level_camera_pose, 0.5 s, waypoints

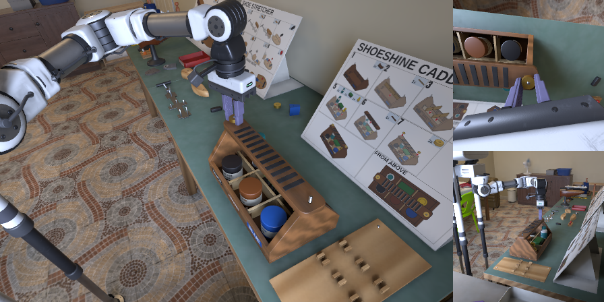R -14 360 538, 0 100 1, -70 0 72, 24. Base. Camera 514, -6 66 75, 100 9 0
R497590384500600501430500572024 B500500500

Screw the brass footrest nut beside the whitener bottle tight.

R497590384500600501428500570036
